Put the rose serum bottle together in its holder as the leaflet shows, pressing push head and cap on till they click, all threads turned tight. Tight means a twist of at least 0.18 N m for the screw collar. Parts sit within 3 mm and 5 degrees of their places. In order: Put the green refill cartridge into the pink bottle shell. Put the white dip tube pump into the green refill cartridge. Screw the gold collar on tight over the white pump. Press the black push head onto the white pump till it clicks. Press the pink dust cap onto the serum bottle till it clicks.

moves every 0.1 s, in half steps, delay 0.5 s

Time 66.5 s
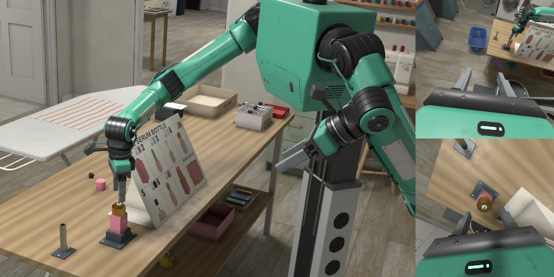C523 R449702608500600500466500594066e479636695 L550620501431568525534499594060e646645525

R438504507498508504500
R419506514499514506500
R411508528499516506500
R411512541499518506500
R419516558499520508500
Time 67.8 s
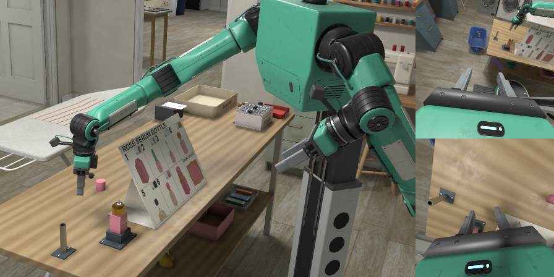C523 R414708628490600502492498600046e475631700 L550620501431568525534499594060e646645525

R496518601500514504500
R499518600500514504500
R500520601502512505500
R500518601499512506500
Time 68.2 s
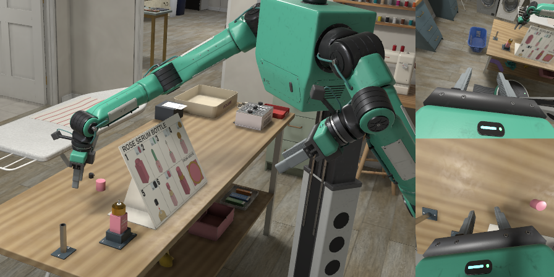C523 R408713649485599503505498600046e478633715 L550620501431568525534499594060e646645525

R500518601499514506500
R502518602500514504500
R502518602500514504500
R500518601500512504500
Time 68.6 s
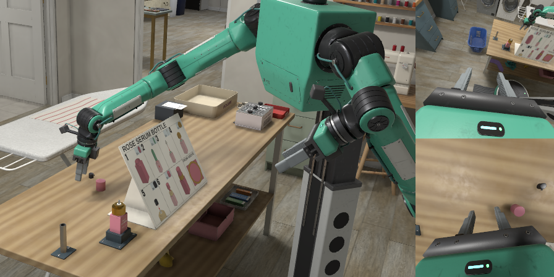C523 R407717671482598505515498599046e482633730 L550620501431568525534499594060e646645525

R500520597500512504500
R498526578500510504500
R498534554500506504500
R498538530501504503500
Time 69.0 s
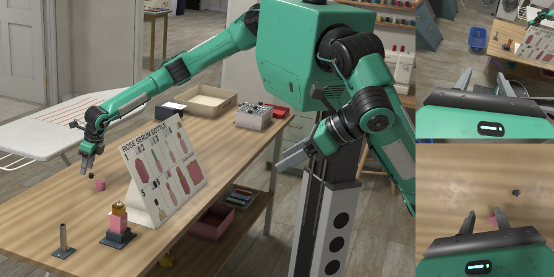C523 R406721694478597507525499597046e488632744 L550620501431568525534499594060e646645525

R497532512
R499518502
hold
hold
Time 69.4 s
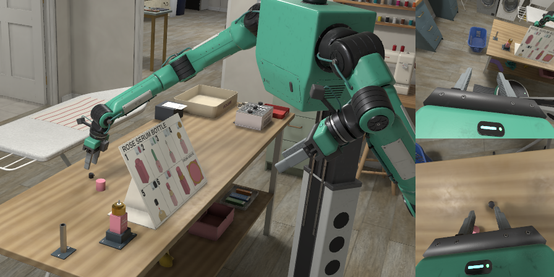C523 R406727713476597508533500594046e491632749 L550619502431568525534500594060e646645525

hold
hold
hold
hold
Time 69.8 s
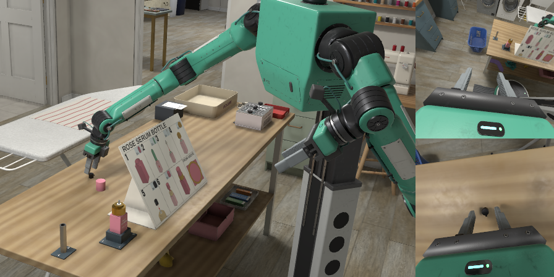C523 R405733715475597509534500594046e491634746 L550620501431568525534499594060e646645525

hold
R503498499
R501498498
hold
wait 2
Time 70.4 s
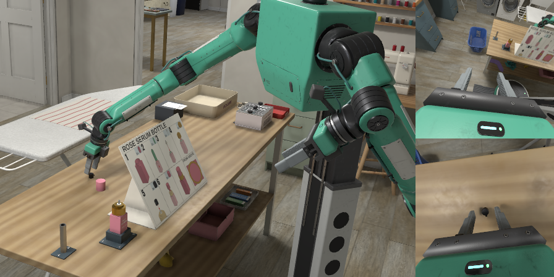C523 R405733715475596509534500594046e491634747 L550620501431568525534499594060e646645525

R499510502
R496520505
R496522505
R496518505
R497512503
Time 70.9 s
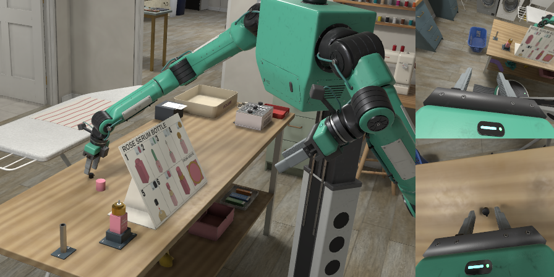C523 R405733715475596509534500594046e491634746 L550620501431568525534499594060e646645525

R500506500
R502502501
hold
hold
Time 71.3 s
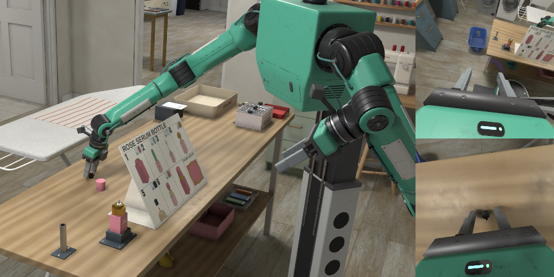C523 R404738716475597509534500594046e491636742 L550620501431568525534499594060e646645525

R502498501500500500462
hold
hold
hold
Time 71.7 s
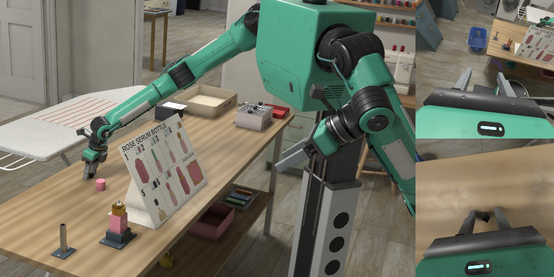C523 R404739716475596509534500594046e490637741 L550620501431568525534500594060e646645525

hold
hold
R502480501
R502460495500498500500
R503444473498492499500
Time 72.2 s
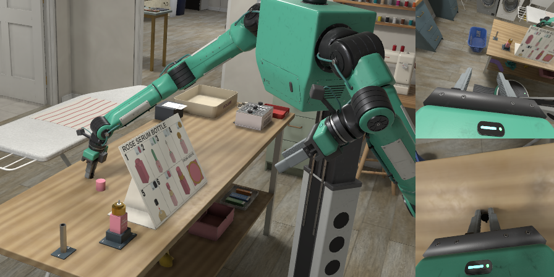C523 R404739716475597509534500594018e490637741 L550620501431568525534499594060e646645525

R504436447498484499500
R505438426500476500500
R506448413500472500500
R505452406500472500500
R508452405500470500500
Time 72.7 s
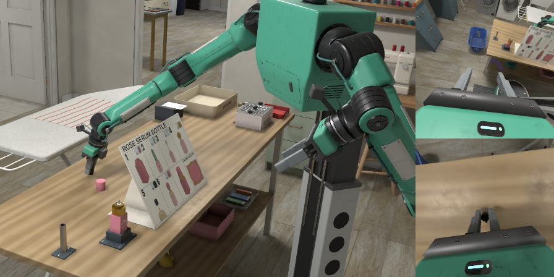C523 R404732713475597508532500595018e490634745 L550620501431568525534500594060e646645525

R508450405500470500500
R507452407500470500500
R507452407500470500500
R509452407498470499500
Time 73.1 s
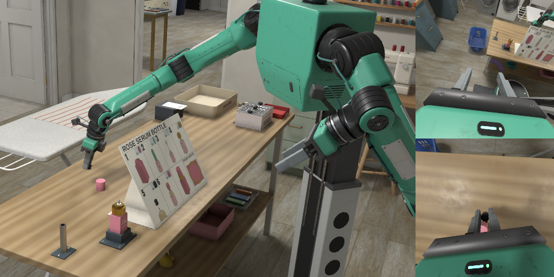C523 R405720694474597503512500599018e487631745 L550620501431568525534499594060e646645525

R510452406498470499500
R511454406499470502500
R515456404499468502500
R519460405500468500500
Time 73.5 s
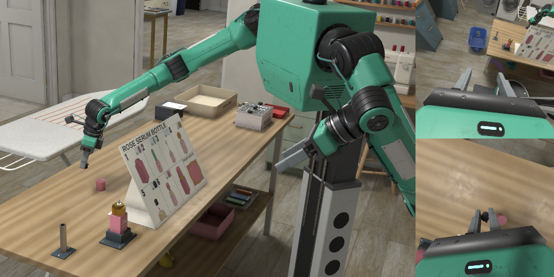C523 R406709673474597498489499599018e483629738 L550620501431568525534500594060e646645525

R522462407500466500500
R527464407500466500500
R532470409500466500500
R539478414498464499500
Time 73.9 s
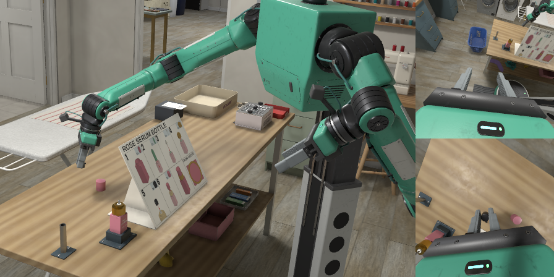C523 R408700652475596491466500594018e478628729 L550620501431568525534499594060e646645525

R548490423498464499500
R555500432500466500500
R562516449500468500500
R566530466498472499500
